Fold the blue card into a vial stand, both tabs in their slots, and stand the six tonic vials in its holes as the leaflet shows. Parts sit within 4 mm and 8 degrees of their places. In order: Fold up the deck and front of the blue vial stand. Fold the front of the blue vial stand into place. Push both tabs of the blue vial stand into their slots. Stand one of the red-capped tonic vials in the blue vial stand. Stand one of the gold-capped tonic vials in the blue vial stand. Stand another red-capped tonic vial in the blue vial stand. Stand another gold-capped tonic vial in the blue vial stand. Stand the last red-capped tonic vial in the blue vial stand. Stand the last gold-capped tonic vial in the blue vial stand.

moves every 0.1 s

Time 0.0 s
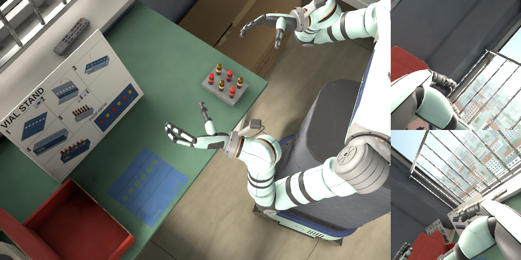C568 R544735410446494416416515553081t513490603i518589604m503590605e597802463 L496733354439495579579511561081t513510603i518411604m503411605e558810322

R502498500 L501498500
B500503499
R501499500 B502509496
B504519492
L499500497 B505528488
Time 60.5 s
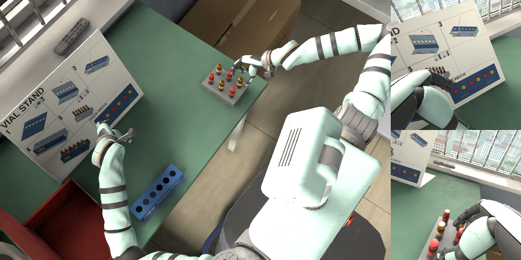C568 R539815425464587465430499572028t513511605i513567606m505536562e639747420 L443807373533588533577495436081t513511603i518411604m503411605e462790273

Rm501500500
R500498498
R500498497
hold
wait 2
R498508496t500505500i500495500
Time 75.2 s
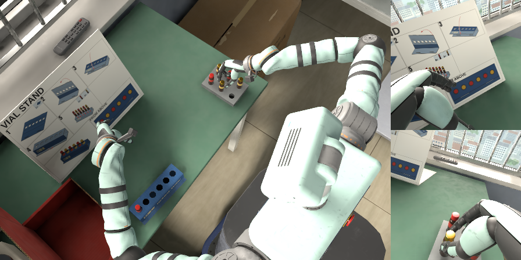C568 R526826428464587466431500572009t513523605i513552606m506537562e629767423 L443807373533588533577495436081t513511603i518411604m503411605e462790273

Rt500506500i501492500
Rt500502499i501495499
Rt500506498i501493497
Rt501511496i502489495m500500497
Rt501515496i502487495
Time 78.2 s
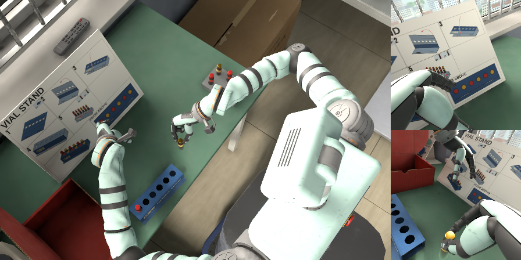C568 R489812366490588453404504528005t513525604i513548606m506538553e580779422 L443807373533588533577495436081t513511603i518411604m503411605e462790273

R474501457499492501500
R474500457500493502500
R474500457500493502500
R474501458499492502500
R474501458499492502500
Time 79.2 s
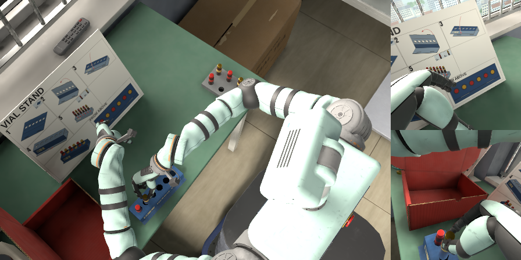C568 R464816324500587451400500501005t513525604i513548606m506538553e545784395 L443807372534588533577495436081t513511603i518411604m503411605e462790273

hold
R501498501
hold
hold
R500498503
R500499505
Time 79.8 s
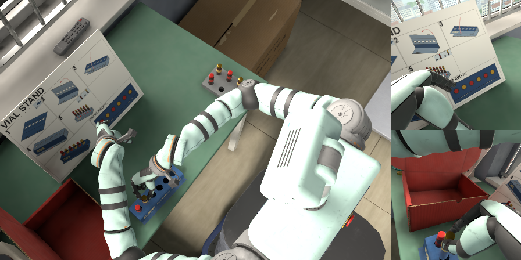C568 R464816325499587451400500501005t513525604i513548606m506538553e544784394 L443807372534588533577495436081t513511603i518411604m503411605e462790273

hold
R501498501
hold
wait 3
R502498501
hold
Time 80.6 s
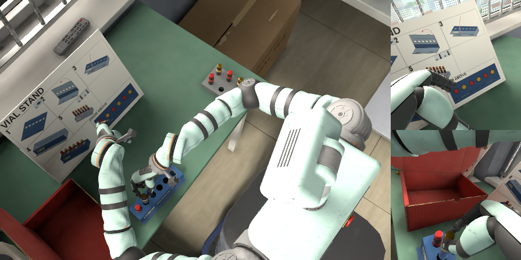C568 R464816326499587451400500501005t513525604i513548606m506538553e544784395 L443807372534588533577495436081t513511603i518411604m503411605e462790273

hold
R502499500
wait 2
R501499499t503513496
R501502499
R501504499
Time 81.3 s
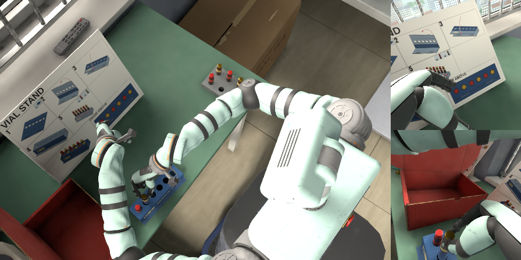C568 R464817326499587451400500501005t514525604i513548606m506538553e545784395 L443807372534588533577495436081t513511603i518411604m503411605e462790273

R502504499
R502504499
R502504500
R501504500
R501505500
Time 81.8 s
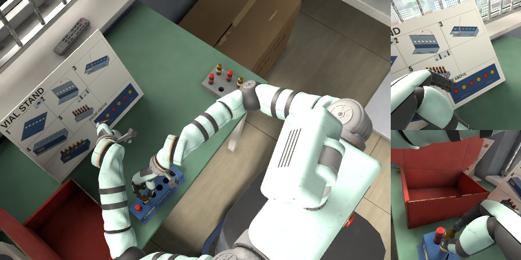C568 R464819325499587450400500501004t515526604i513548606m506538553e545786394 L443807372533588533577495436081t513511603i518411604m503411605e462790273

R501498500t499512497
hold
hold
hold
hold
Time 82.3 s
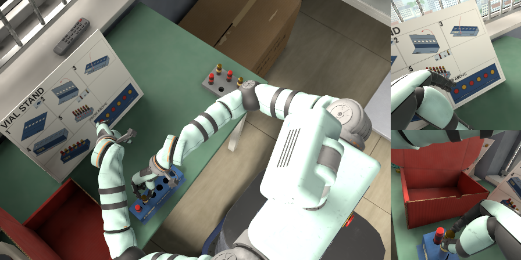C568 R464819325499587451400500501005t514525605i513548606m506538553e545786394 L443807372534588533577495436081t513511603i518411604m503411605e462790273

hold
R502495500
R502492500
R501493500
hold
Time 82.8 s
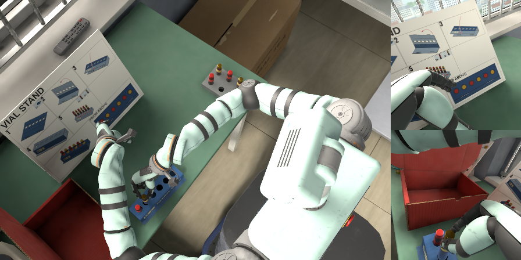C568 R464817325499587451400500501005t514525605i513548606m506538553e545785394 L443807372534588533577495436081t513511603i518411604m503411605e462790273

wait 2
R501499500
R500501500
R499503500
R499504501
R500504501
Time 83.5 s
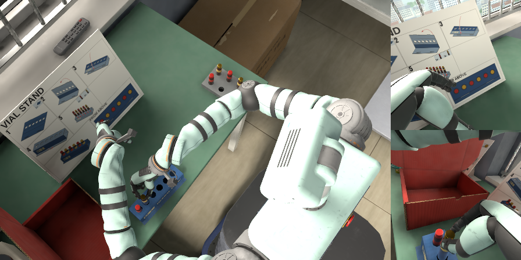C568 R463818326499587451400500501005t514525605i513548606m506538553e545785394 L443807372534588533577495436081t513511603i518411604m503411605e462790273

R501504500
R501504499
R501504499
R502504500
R502504500
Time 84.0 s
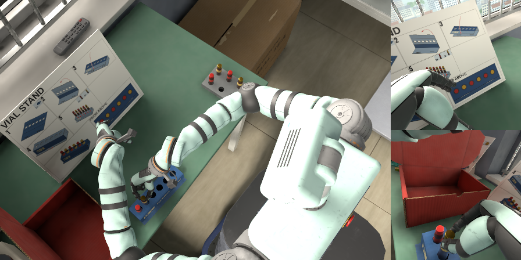C568 R463822325499587451400500501005t514525605i513548606m506538553e545787393 L443807372534588533577495436081t513511603i518411604m503411605e462790273

R501504500t499512496
R501504500
R502504500
R502504500
R501504500
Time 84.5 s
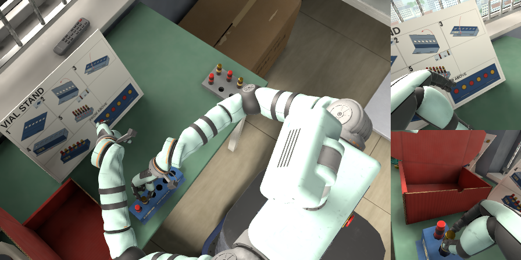C568 R463825325499587450400500501005t512525604i513548606m506538553e546788392 L443807372534588533577495436081t513511603i518411604m503411605e462790273

R501504500
R501504500
R501504500
R501503500
R502502500
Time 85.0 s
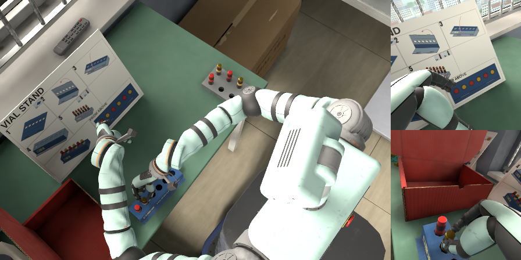C568 R463828325499587451400500501005t512525604i513548606m506538553e546790391 L443807372534588533577495436081t513511603i518411604m503411605e462790273

hold
hold
R501499500
hold
hold
hold
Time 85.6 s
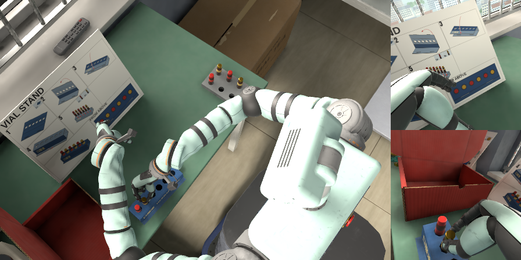C568 R463828325499587450400500501005t512525604i513548606m506538553e546790391 L443807372534588533577495436081t513511603i518411604m503411605e462790273

hold
R501498500
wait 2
Rt502512497
R502499500t501507498i501492497
R502500500t500501500i500499500
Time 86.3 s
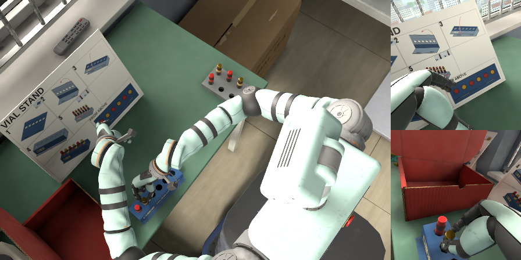C568 R463828325499587451400500501005t513525604i513548606m506538553e546790391 L443807372534588533577495436081t513511603i518411604m503411605e462790273

Rt500499500i500501500
R501500500t500499500i500502500
Rt500498500i500502500
Rt500498500i500502500
Rt500493500i499510500m500499502
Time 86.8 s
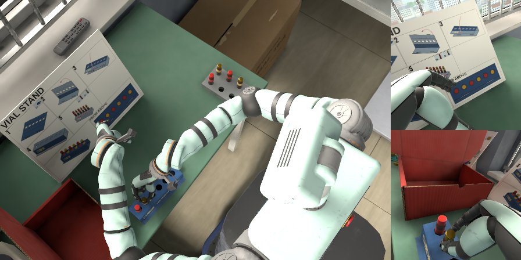C568 R463828326499587451400500501010t512522605i513551606m506538553e546790391 L443807372534588533577495436081t513511603i518411604m503411605e462790273

Rt500488500i499514499m500499503
Rt500487500i499515499m500499506
Rt500493500
Rt500498500i500504500m500500505
Rm500500504
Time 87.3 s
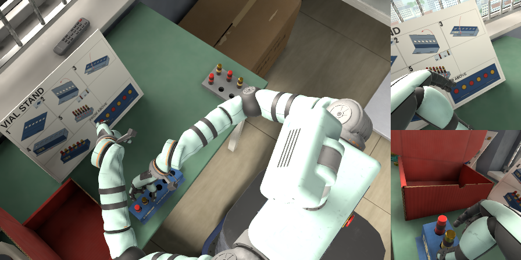C568 R463828326499587451400500501029t512511605i512567605m506537560e546790391 L443807372534588533577495436081t513511603i518411604m503411605e462790273

hold
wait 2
R502498500
R502494500
R502484500
R504475504500501501500
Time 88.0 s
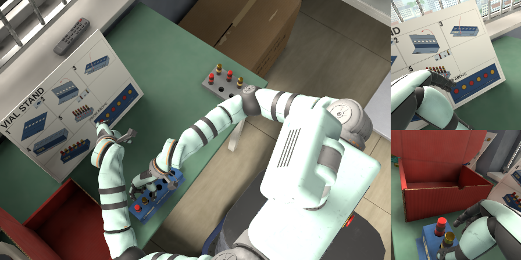C568 R463825325499587451400500501028t512511605i512567605m506537562e546789392 L443807372534588533577495436081t513511603i518411604m503411605e462790273

R510471514500505502500
R517470524500509502500
R522471533499511502500
R525475540499511502500
R526485544500511502500
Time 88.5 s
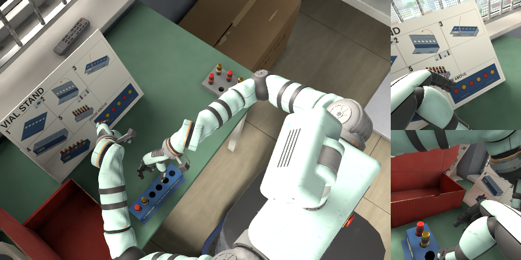C568 R471811340488586451402496517028t512511605i512567605m506537562e556787405 L443807372534588533577495436081t513511603i518411604m503411605e462790273

R526495545500511501500
R525504546499511501500
R525509547500511501500
R526511546500510500500
R526510545499509500500
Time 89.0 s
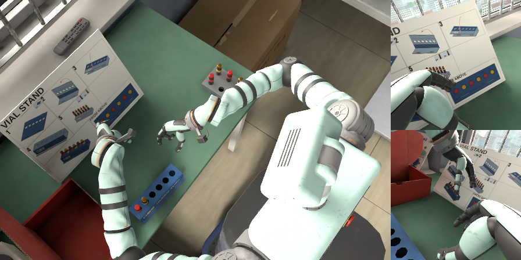C568 R483813366476586454407494537028t512511605i512567605m506537562e578788417 L443807373534588533577495436081t513511603i518411604m503411605e462790273

R526508545499508500500e541492514
R527506545500508500500e540488513
R527504546500508500500
R527502545500508499500
R527501545500508499500
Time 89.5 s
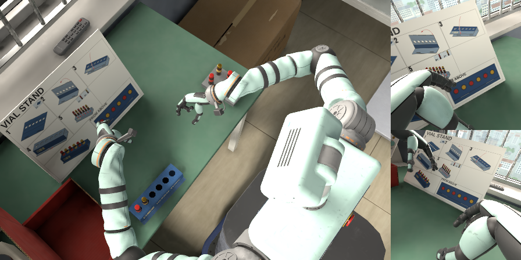C568 R497816392469585457414495551028t512511605i512567605m506537562e601782424 L443807373534588533577495436081t513511603i518411604m503411605e462790273

R527500545500508499500
R527498545500507499500
R527497544499507498500
R527497544500508498500
R527497544500508498500
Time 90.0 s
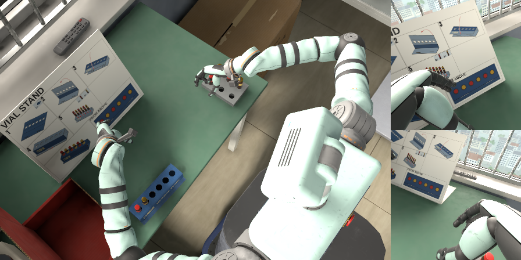C568 R511816418466585461422497563028t512511605i512567605m506537562e618769426 L443807373534588533577495436081t513511603i518411604m503411605e462790273

R526496544500507498500
R524496540500506498500
R520498532500506499500
R513499521500505499500
R506499509
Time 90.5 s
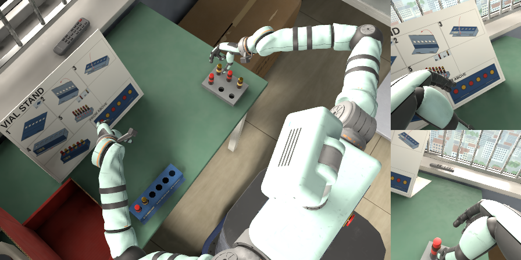C568 R521815438463586465430500572028t512511605i512567605m506537562e625760426 L443807373533588533577495436081t513511603i518411604m503411605e462790273

hold
hold
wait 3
R499498498
hold
hold
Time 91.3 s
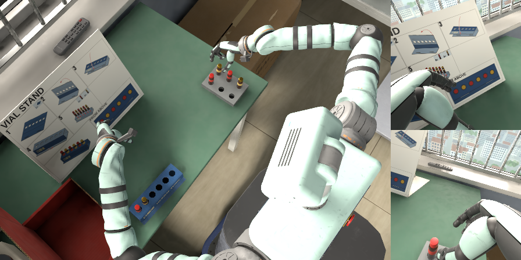C568 R521815439464586465430500572028t512511605i512567605m506537562e625760426 L443807373533588533577495436081t513511603i518411604m503411605e462790273

R497507494t500502500i500498500
R493515491501500500500t500505500i500495500
R492516491t500505500i500495500
R493514492t500505500i500494500
R494512493t500505500i500494500
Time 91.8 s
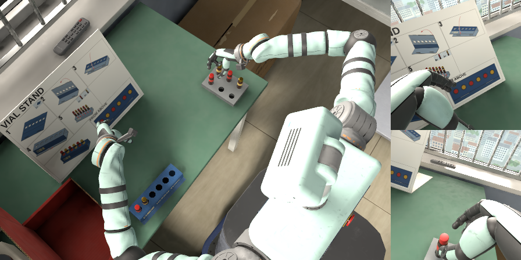C568 R518823435464587465430499572021t512516605i512562605m506537562e622767425 L443807373533588533577495436081t513511603i518411604m503411605e462790273

R496510494t500505500i500494500
R498505496t500505500i500494500
Rt500505500i500494500
Rt500505500i501494500
Rt500505500i501494500
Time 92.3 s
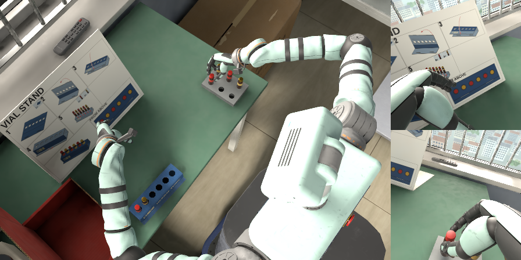C568 R517826434464587466430499572009t513523605i513553606m506537562e621770425 L443807373533588533577495436081t513511603i518411604m503411605e462790273

Rt500505500i501494500
Rt500506500i501494500
Rt500504499i500496499
Rt501508497i501492496m500500499
Rt501513495i502487494m500500497
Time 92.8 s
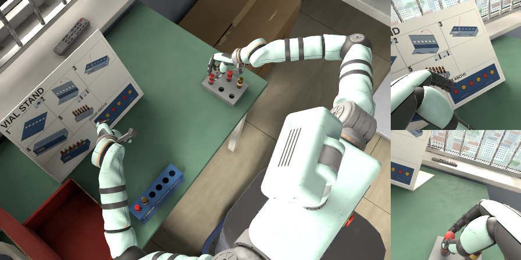C568 R517826434464587466430499572005t513525605i513549606m506537562e621770425 L443807373533588533577495436081t513511603i518411604m503411605e462790273

hold
R500497499t501513496m500500497
R500488499m500500497
R500477497
R496473490500497500500m500500497
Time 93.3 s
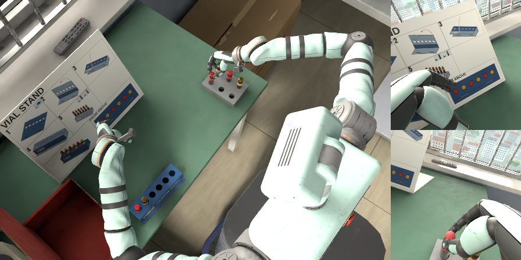C568 R517821434464587466430499572004t513526604i513549605m506537557e622767425 L443807373533588533577495436081t513511603i518411604m503411605e462790273

R491474482500494500500
R485482469499492500500
R479491458499492500500i502488496m500500498e480507504
R476496453500492500500e475514503
R476497453500492500500
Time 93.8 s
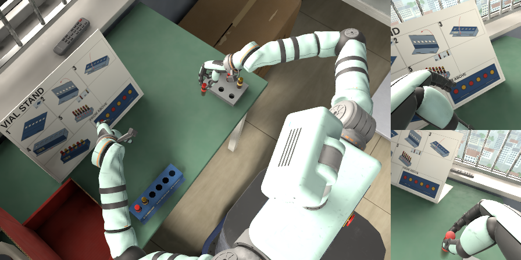C568 R508814416469586461421500562004t512526604i513549605m506537554e614768427 L443807373533588533577495436081t513511603i518411604m503411605e462790273

R477498452499492500500m500501498
R477498452500491500500
R477498453500491500500
R477497453500491501500
R477497452500491501500
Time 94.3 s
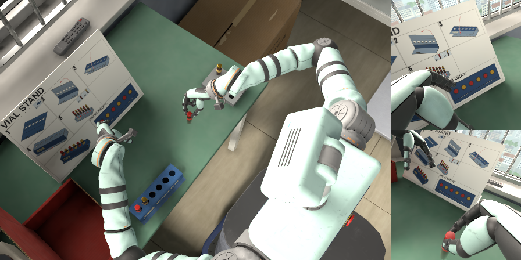C568 R496814390476586456412500548005t512526604i513549605m506538553e597778425 L443807373533588533577495436081t513511603i518411604m503411605e462790273

R477497453500491500500
R477497453499491500500
R477497453500490500500
R477498453500490501500
R477498453500489501500
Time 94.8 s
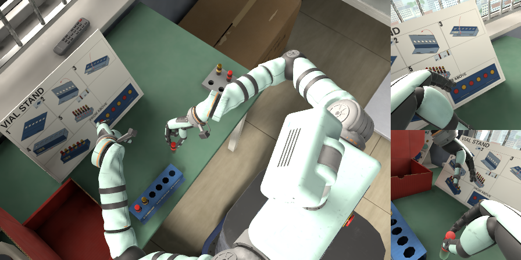C568 R484813363484586452405500532005t512526604i513549605m506538553e575784418 L443807373533588533577495436081t513511603i518411604m503411605e462790273

R477498453500489500500
R478498453500489500500
R478499454500488501500
R479501456500488501500
R484504465500490501500
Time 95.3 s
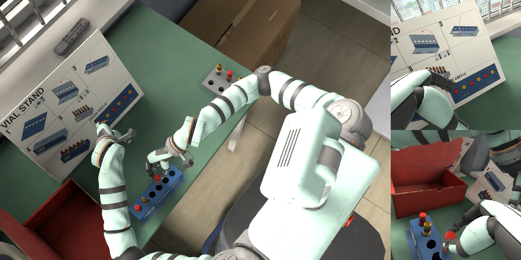C568 R472814337495587450400500510005t512526604i513549605m506538553e554785405 L443807372534588533577495436081t513511603i518411604m503411605e462790273

R489505476500492501500
R495502488500495501500
R499500497
hold
hold
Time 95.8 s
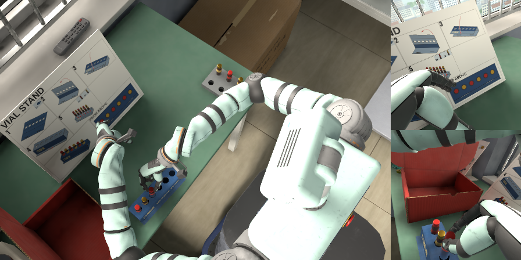C568 R469816331498587450400499501005t512526604i513549605m506538553e550785400 L443807372534588533577495436081t513511603i518411604m503411605e462790273

R502498500
hold
R501500500
R501502500
R501503501
R500504501
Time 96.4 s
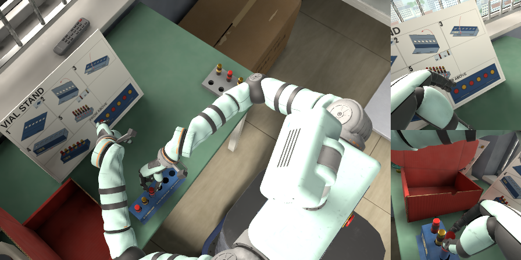C568 R469817331498587450400499502005t512526604i513549605m506538553e550786400 L443807372534588533577495436081t513511603i518411604m503411605e462790273

R500504501
R501504500
R501504500
R501504500
R501504500
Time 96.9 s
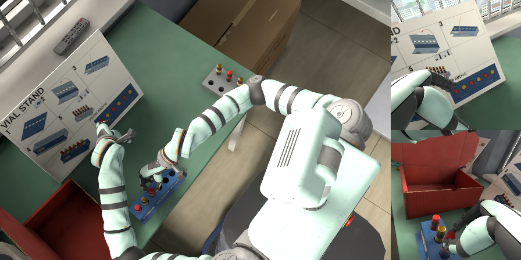C568 R469820331498587450400499502005t512526604i513549605m506538553e551788399 L443807372534588533577495436081t513511603i518411604m503411605e462790273

R502504500
R502504499
R501504499
R501504500
R501504500
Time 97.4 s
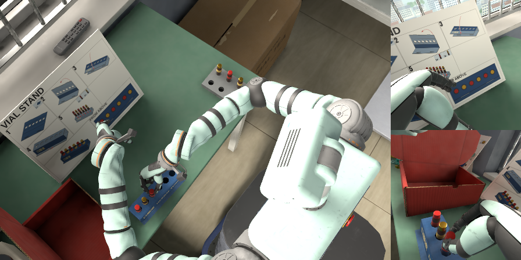C568 R469823331498587450400499502005t512526604i513549605m506538553e551789399 L443807372534588533577495436081t513511603i518411604m503411605e462790273

R501504500
R502504500
R502504500
R501503499
R501501499
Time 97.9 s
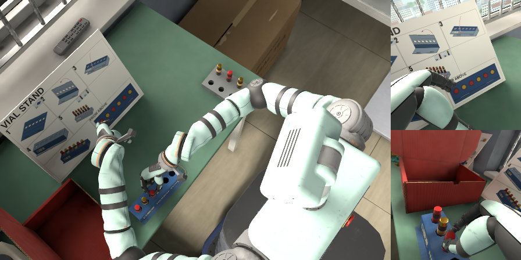C568 R469826331498587450400499502005t512526604i513549605m506538553e552791398 L443807372534588533577495436081t513511603i518411604m503411605e462790273

hold
hold
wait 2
Rt502513496
R502498502
hold
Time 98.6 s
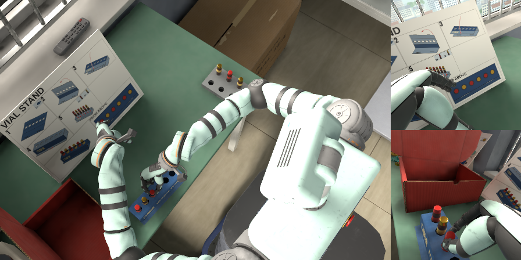C568 R469827331498587450400499502005t513526604i513549605m506538553e552791398 L443807372534588533577495436081t513511603i518411604m503411605e462790273

hold
Rt502512497
Rt501506498i501494498
Rt499500500i500501500
Rt500499500
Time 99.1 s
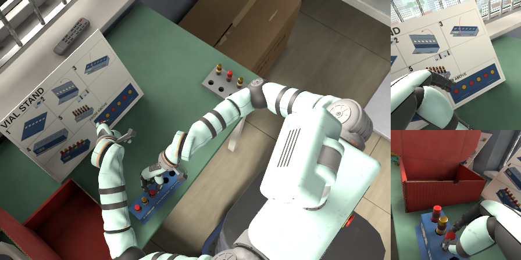C568 R469827331498587450400499502006t512525604i513550606m506538553e552791398 L443807372534588533577495436081t513511603i518411604m503411605e462790273

Rt500498500i500501500
Ri500502500
Rt500497500i499503500
Rt500492500i499510500m500500502
Rt500487500i499515500m500499506
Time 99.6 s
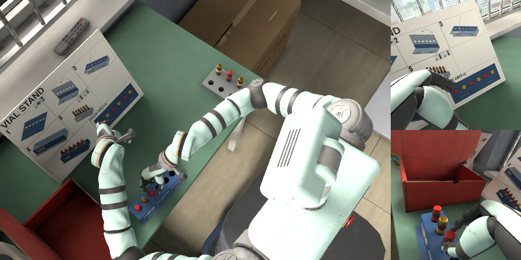C568 R469827331498587450400499502015t512519605i512557606m506538554e552791398 L443807372534588533577495436081t513511603i518411604m503411605e462790273

Rt500490500i500513500m500499504
Rm499499506
Rm499500505
hold
hold
Rm500500501
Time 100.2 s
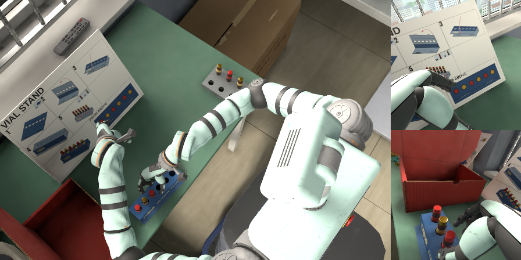C568 R469827331498587450400499502028t512511605i512567606m505537562e552791398 L443807372534588533577495436081t513511603i518411604m503411605e462790273

hold
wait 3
R501492500
R501481500
R507473506500502500500
R515471516500505500500
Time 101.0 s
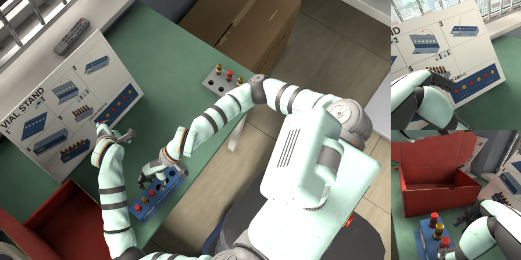C568 R471818333497587450400499504028t512511605i512568606m505537562e552788401 L443807372534588533577495436081t513511603i518411604m503411605e462790273

R523472527500507501500
R530476534501508501500
R534482538501509500500
R535488540500510500500
R535497541500510500500
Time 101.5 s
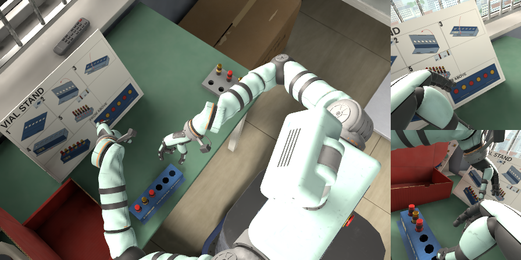C568 R486809354487587452402497521028t512511605i512568606m505537562e569784415 L443807373534588533577495436081t513511603i518411604m503411605e462790273

R535506540501510499500e548495519
R535511540501510499500
R535512540500510500500
R535511540500510500500
R535509540500509500500
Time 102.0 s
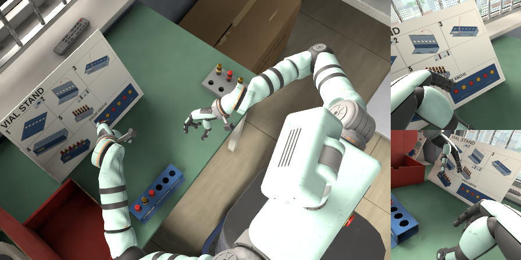C568 R504815377478587456408497539028t512511605i512568606m505537562e597782423 L443807373534588533577495436081t513511603i518411604m503411605e462790273

R534506540500509500500
R534504541500509499500
R534502541500509499500
R534501541500509500500
R534499541500509500500
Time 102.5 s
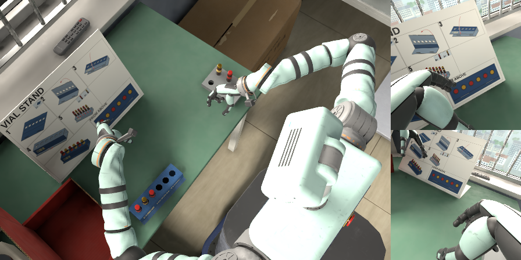C568 R522817401471587459416498554028t512511605i512568606m505537562e623769424 L443807373534588533577495436081t513511603i518411604m503411605e462790273

R534498540500509500500
R534497540500509499500
R534496541500509499500
R533496540499509500500
R533496539499510500500
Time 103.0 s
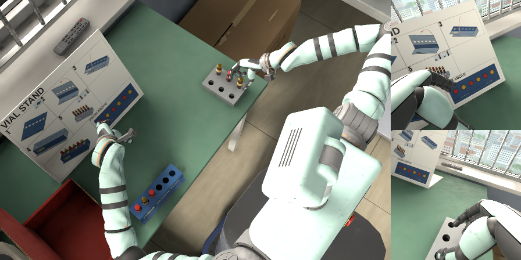C568 R539815424465586463427499568028t512511605i512568606m505537562e638748421 L443807373534588533577495436081t513511603i518411604m503411605e462790273

R529497535500509499500
R522499527500508499500
R513499515500505500500
R505499505
hold
